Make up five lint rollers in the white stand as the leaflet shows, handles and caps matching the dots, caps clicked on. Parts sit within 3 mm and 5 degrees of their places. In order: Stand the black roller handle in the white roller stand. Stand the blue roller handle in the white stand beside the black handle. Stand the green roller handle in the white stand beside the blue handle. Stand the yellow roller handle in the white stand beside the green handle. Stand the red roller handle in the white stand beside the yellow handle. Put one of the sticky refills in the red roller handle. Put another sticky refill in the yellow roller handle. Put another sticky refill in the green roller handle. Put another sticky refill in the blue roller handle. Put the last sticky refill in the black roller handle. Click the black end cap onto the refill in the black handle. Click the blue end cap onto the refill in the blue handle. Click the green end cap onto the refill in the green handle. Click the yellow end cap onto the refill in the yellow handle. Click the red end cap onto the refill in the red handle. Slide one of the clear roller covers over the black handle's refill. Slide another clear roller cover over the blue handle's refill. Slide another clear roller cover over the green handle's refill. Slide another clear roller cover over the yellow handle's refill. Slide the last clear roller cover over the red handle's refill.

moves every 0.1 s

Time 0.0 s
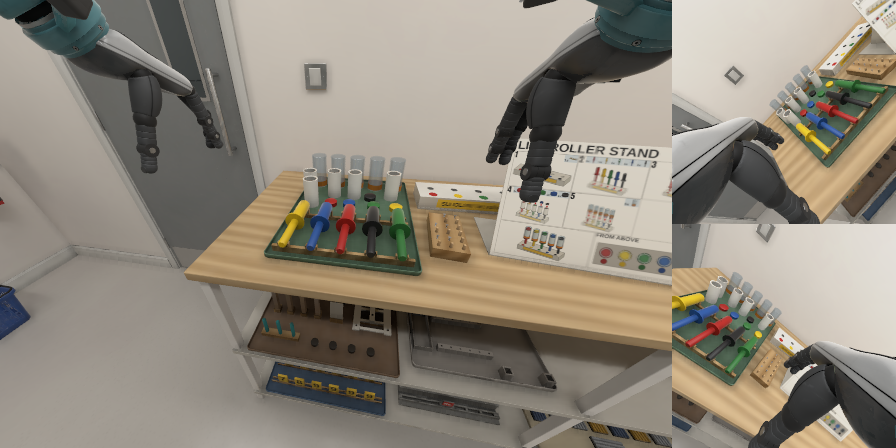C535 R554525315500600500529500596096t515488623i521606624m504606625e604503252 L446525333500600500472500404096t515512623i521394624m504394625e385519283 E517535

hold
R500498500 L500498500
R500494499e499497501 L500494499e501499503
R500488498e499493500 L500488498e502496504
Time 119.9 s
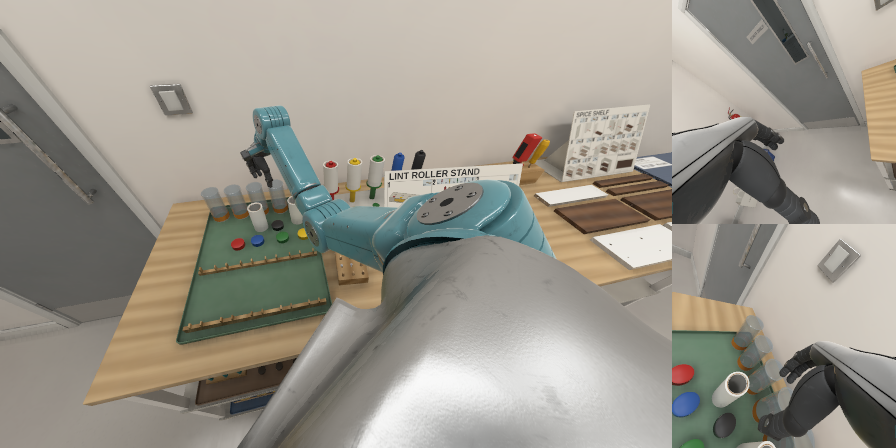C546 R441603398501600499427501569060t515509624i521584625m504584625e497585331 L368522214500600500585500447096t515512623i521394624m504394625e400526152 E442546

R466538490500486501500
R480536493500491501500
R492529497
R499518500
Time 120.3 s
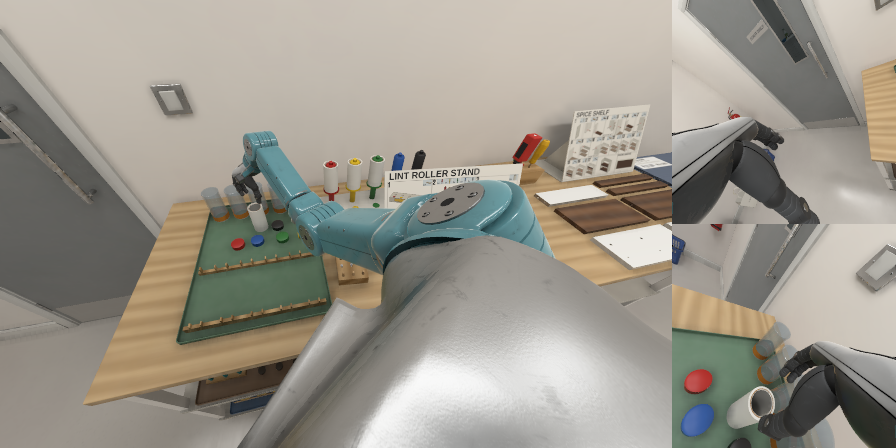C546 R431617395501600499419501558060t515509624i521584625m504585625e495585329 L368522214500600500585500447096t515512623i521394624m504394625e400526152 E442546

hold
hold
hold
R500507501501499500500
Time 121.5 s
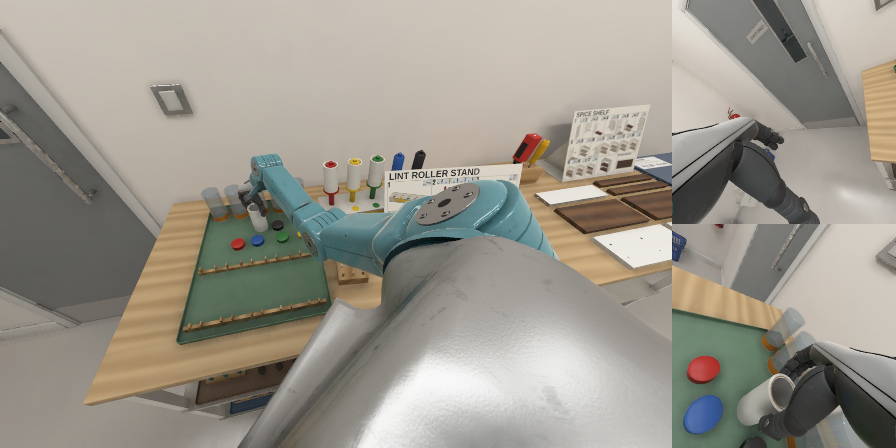C546 R431630395500600500418500557060t515509624i521584625m504585625e497588328 L368522214500600500585500447096t515512623i521394624m504394625e400526152 E442546

Rt500503500i500497500m500497500
Rt500509500i500491500m500492500
Rt500512500i500488500m500488500
Rt500502500i500497500m500496500
Rt500506499i500497500
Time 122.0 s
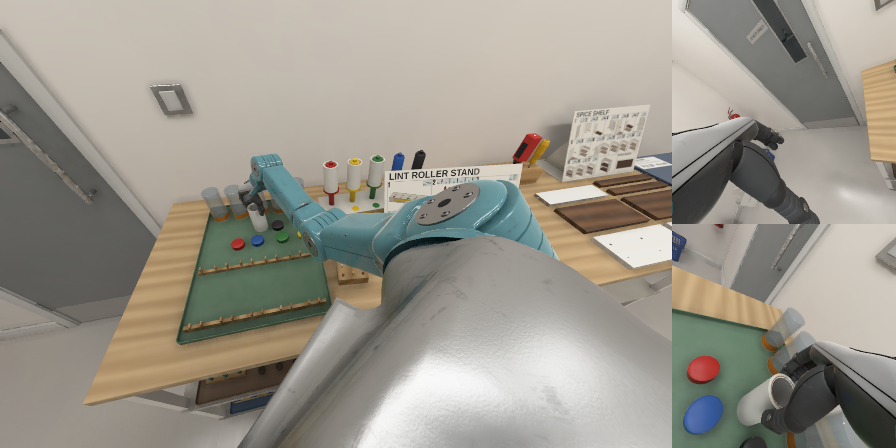C546 R431630395500600500418500557046t515515625i521576625m504576625e497588328 L368522214500600500585500447096t515512623i521394624m504394625e400526152 E442546

Rt501517497i500491498m500499499
Rt502526494i499484497m500494498
Rt502523495
Rt502524494i499481496m500491498
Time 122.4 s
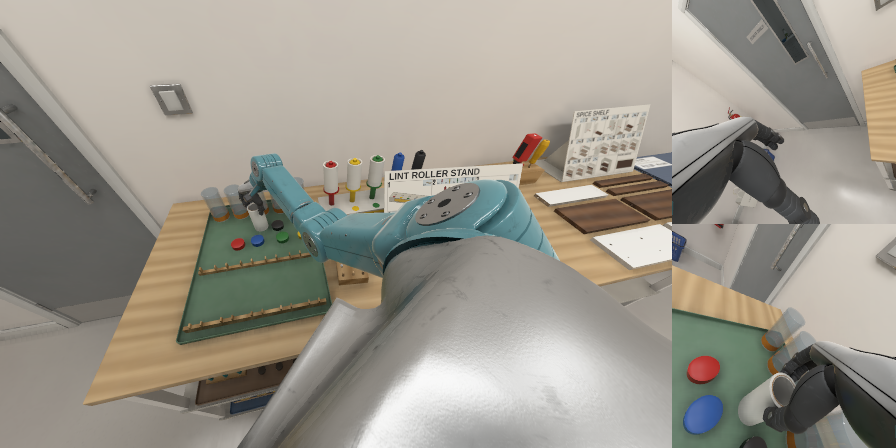C546 R431630395500600500418500557042t515519624i521576625m504577624e497588327 L368522214500600500585500447096t515512623i521394624m504394625e400526152 E442546

hold
hold
Rt503525494
hold
R500498500
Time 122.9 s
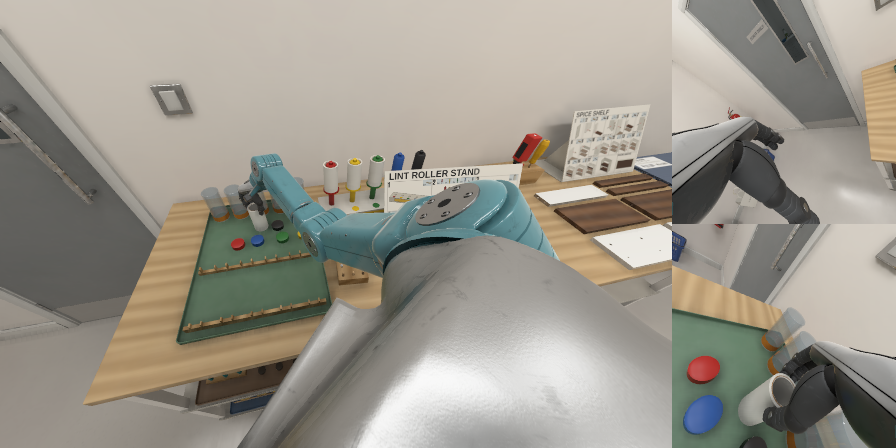C546 R431630395500600500418500557041t515519624i521575625m504575624e497588328 L368522214500600500585500447096t515512623i521394624m504394625e400526152 E442546

R500487500
R500473501500501500500
R502459502500504500500
R504450504500506500500
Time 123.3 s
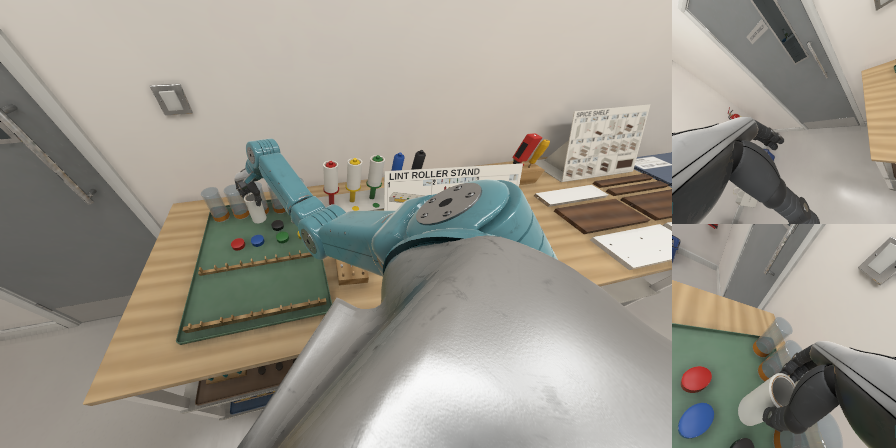C546 R431617395499600500420499560041t515519624i521575625m504575624e496587328 L368522214500600500585500447096t515512623i521394624m504394625e400526152 E442546

R508447507500510500500
R511447511500513500500
R516450516500514499500
R521454521500514499500e494478513
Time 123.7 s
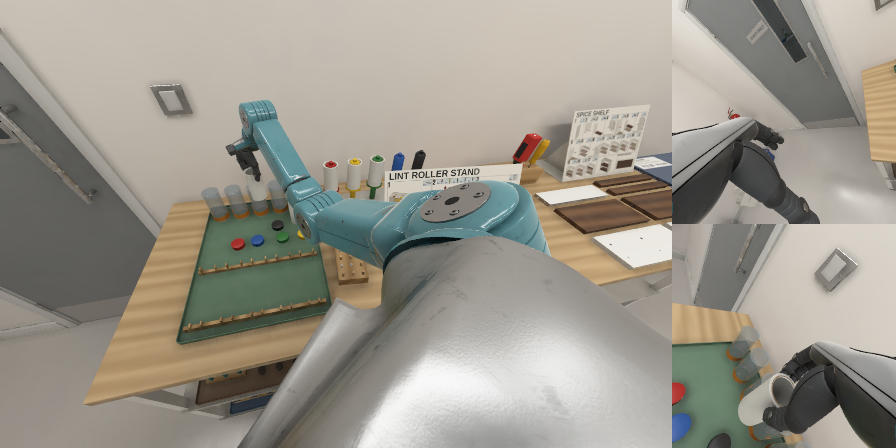C546 R436598400499600501431499572041t515519624i521575625m504575624e494580333 L368522214500600500585500447096t515512623i521394624m504394625e400526152 E442546

R527460525500514500500
R531466529500514500500
R534474533500514500500
R537480536500514500500
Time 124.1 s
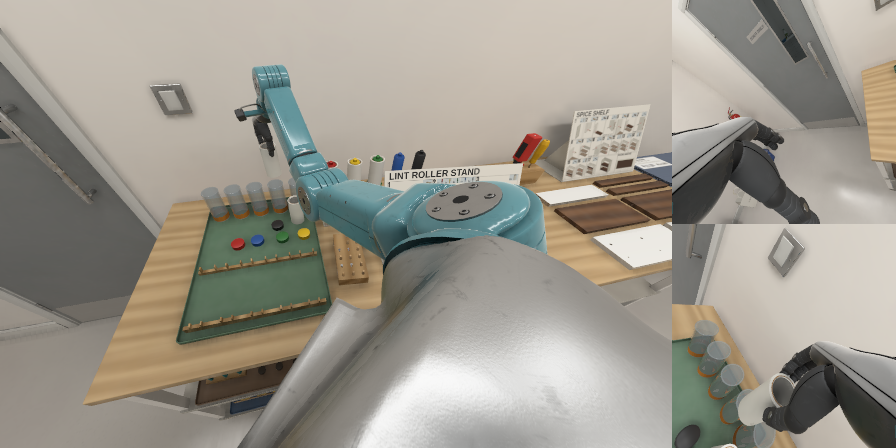C546 R450582414499600500450499586041t515519624i521575625m504575624e495571339 L368522214500600500585500447096t515512623i521394624m504394625e400526152 E442546

R538486537500514500500
R540490537500514500500
R542492535500514500500
R545492532500514500500
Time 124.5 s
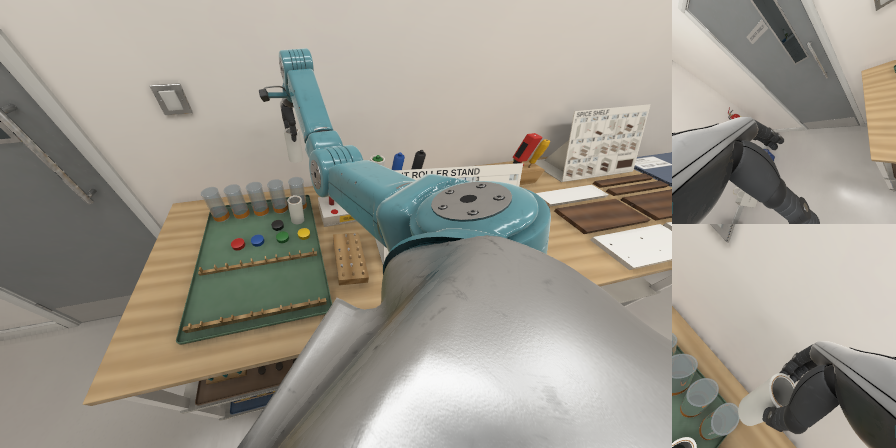C546 R468578429499600500469500595041t515519624i521575625m504575624e501562347 L368522214500600500585500447096t515512623i521394624m504394625e400526152 E442546

R547493528501514500500
R549492523501515499500
R551492518501515499500
R552492514500514500500
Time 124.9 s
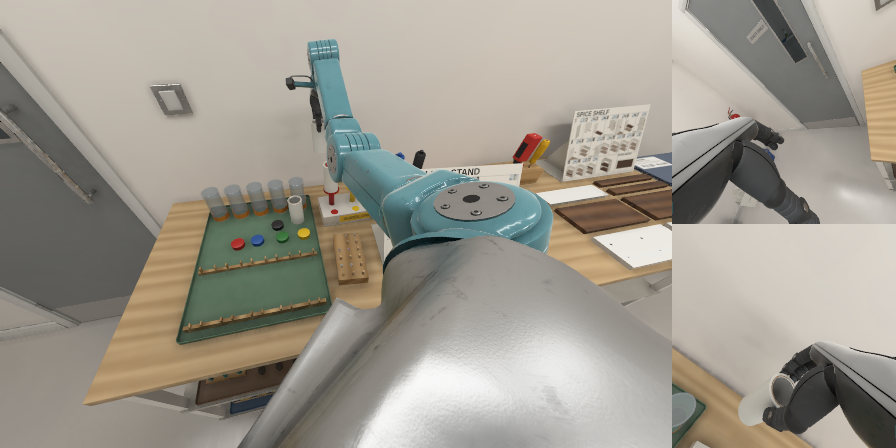C546 R489575438500600500490500599041t515519624i521575625m504575624e509557351 L368522214500600500585500447096t515512623i521394624m504394625e400526152 E442546

R554492509500514500500
R555493504500514500500
R555493499500514500500
R554493495500514500500
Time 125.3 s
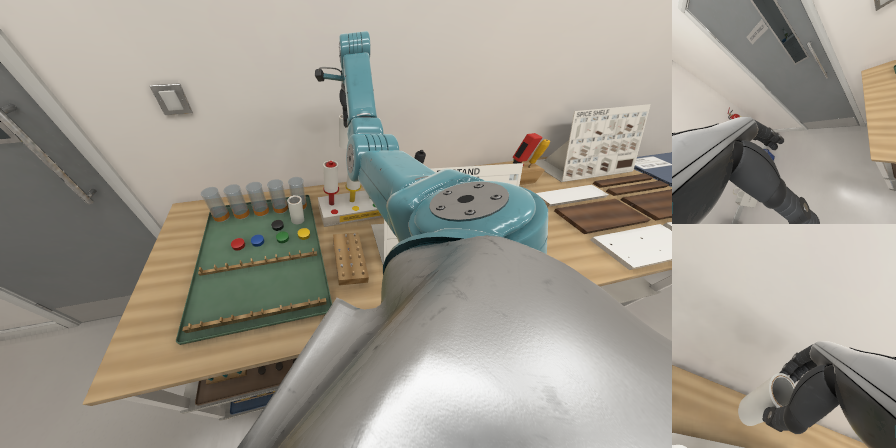C546 R512571440499600500511500599041t515519624i521575625m504575624e519559353 L368522214500600500585500447096t515512623i521394624m504394625e400526152 E442546

R554493491500514499500
R553493489500514499500
R554494488500515499500
R554495488499514500500
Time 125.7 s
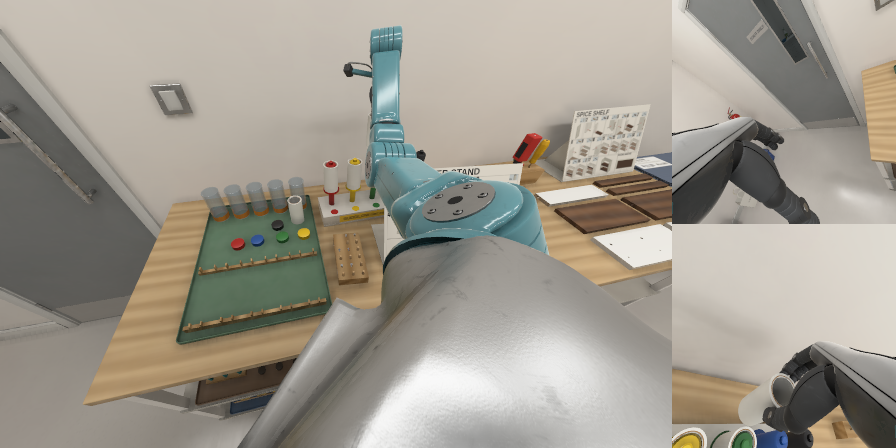C546 R536569435500600501531499595041t515519624i521575625m504575624e529563353 L368522214500600500585500447096t515512623i521394624m504394625e400526152 E442546

R553496488499512500500
R551497488500509500500
R540501490500506499500
R526505494
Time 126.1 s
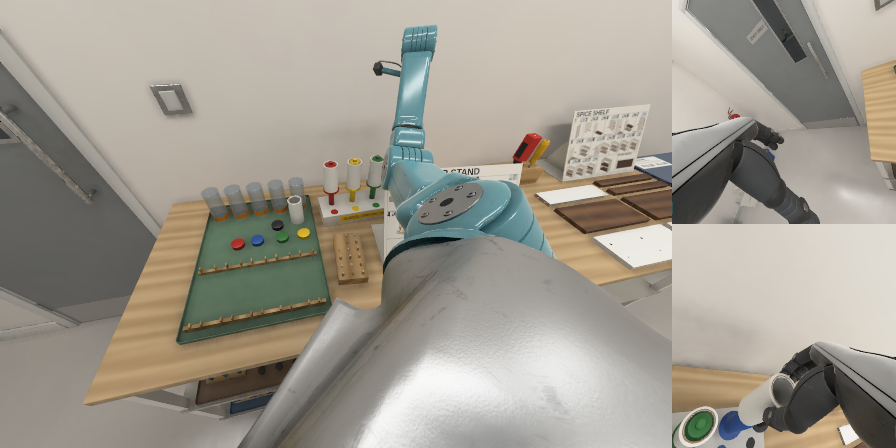C546 R554569431499600501542499591041t515519624i521575625m504575624e537565353 L368522214500600500585500447096t515512623i521394624m504394625e400526152 E442546

R513504497
hold
R500500500
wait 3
R499500500
hold
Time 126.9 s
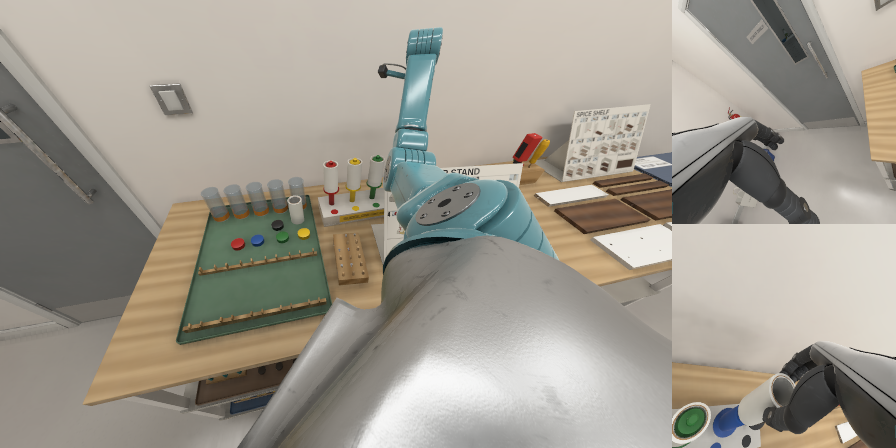C546 R557569430500600501542499591041t515519624i521575625m504575624e539566352 L368522214500600500585500447096t515512623i521394624m504394625e400526152 E442546

hold
hold
R500509499500500501500
R501518498501500502500
R501519498
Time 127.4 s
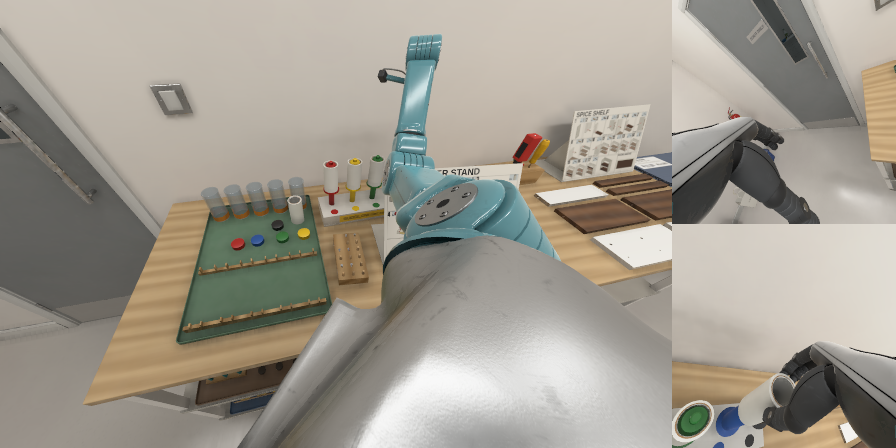C546 R557573430498600501542499591041t515519624i521575625m504575624e539569351 L368522214500600500585500447096t515512623i521394624m504394625e400526152 E442546

R500517499
R500520500
R500526500
R500533500
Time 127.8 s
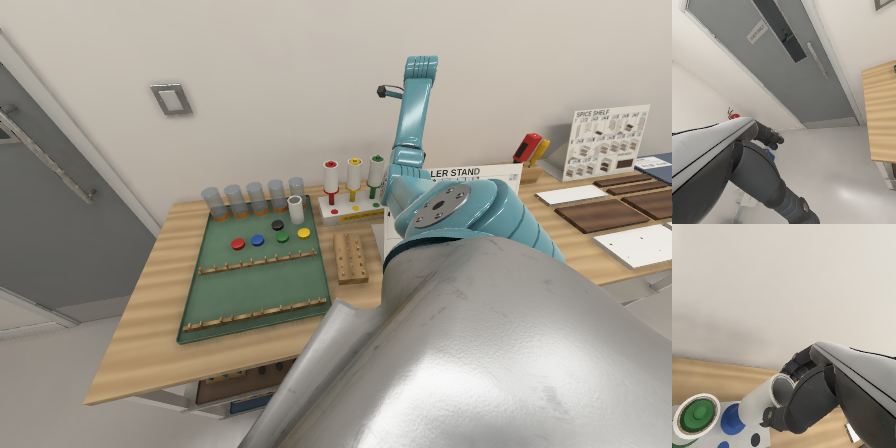C546 R557582430498600502542499591041t515519624i521575625m504575624e538575348 L368522214500600500585500447096t515512623i521394624m504394625e400526152 E442546

R500538500
R500537500
R500532499
R500524499m501493499
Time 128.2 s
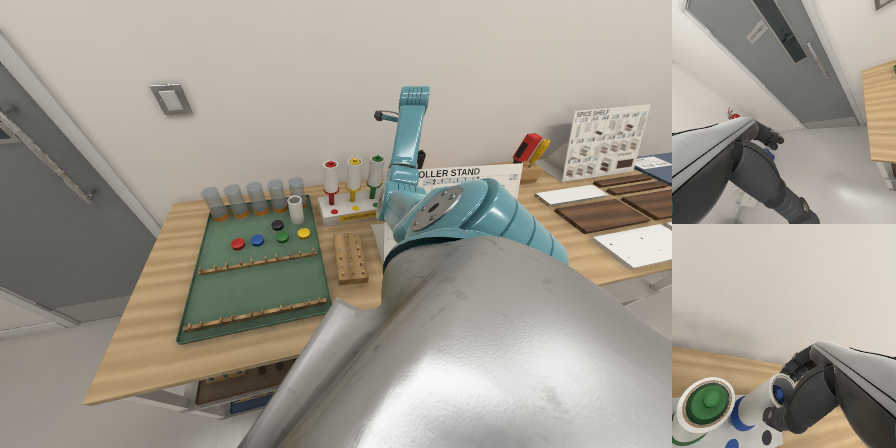C546 R557596430498600501542499591041t515519624i521575625m504575624e537582344 L368522214500600500585500447096t515512623i521394624m504394625e400526152 E442546

R500516500
R500507500
hold
hold
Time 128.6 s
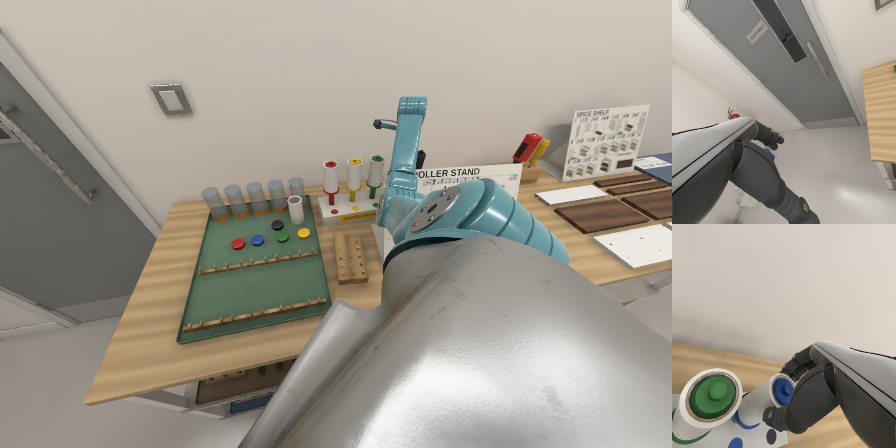C546 R557601430498600502542499591042t515519624i521575625m504576625e536584343 L368522214500600500585500447096t515512623i521394624m504394625e400526152 E442546

hold
Rt502513498i499491499m500496500
Rt500499500i500499500m500499500
Ri500501500m500501500
Rt500499500i500501500m500502500
Rt500499500i500502500m500503500
